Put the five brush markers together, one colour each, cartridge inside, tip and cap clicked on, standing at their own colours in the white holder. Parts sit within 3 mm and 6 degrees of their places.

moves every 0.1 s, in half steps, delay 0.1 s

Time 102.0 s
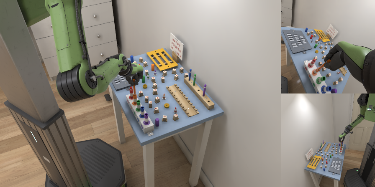C543 R483687468502600507557493582001t515538624i524555625m506552626r490541561e452610380

R500508498498502500500t500498500i500502500m500503500
R500508500t500496500i500504500m500504500
R500506500t500495500i500505500m500506500
R500504500t500492500i500508500m500511500r500499503
Rt500495500i500505500m500509500r500499504
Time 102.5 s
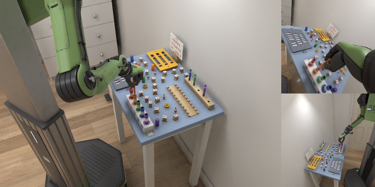C543 R484688467502600506558494581011t515533624i524561626m506558625r490541561e451610380

hold
Rt500499500r500500502
R500494502r500500502
R500466500500498504500
R500440500500494506500
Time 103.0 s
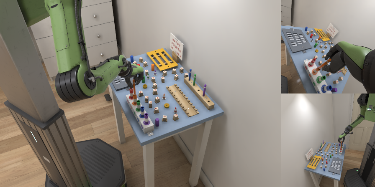C543 R484687468502600506558494581021t515529624i524565626m506565625r490540566e451611380

R494450502500488502500
R484480501502480496500
R468496503508470490500
R460496502512464488500
R470496501510474490500
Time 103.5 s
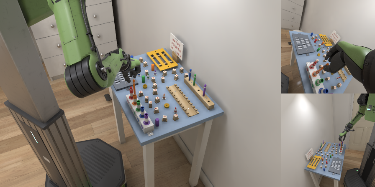C543 R479679468503599510543490590021t515529624i524565626m506565625r490540566e460602376

hold
hold
hold
Ri497494500m498493500
R498500500i497484494m498485493
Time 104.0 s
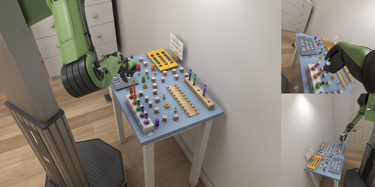C543 R477679468505599513535486593021t515529624i524564626m506565625r490540566e458600375

Ri498484494m499485492
Ri499485493m501486491
Ri499487492m501487490
Rm500488490
Ri500493494m500489489
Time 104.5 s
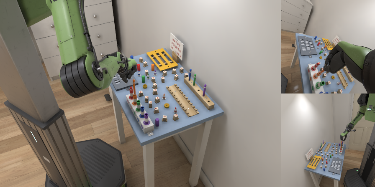C543 R477679468505599513535486593000t515529624i520541615m505542612r490540566e458600375

Ri500496495m500490488
Ri500497495m500490488
Ri499497495m500494490
Ri499497495m500496492
Ri499497495m501498493
